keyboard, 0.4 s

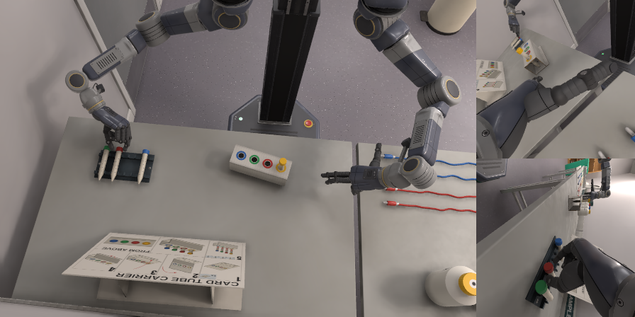R -388 1118 524, -7 71 -70, 99 0 -10, 16, tips 15 25 125, 15 69 126, 6 43 74, -10 40 66, -21 39 60. L 384 1106 392, 7 100 -2, 95 -7 -31, 64, tips 123 -19 41, 21 -42 64, 4 -153 102, -16 -136 102, -17 -40 55. Base. Camera 1156, 1 92 40, 100 -1 0

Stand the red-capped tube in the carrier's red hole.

R> f9 s1 x1 L> x1
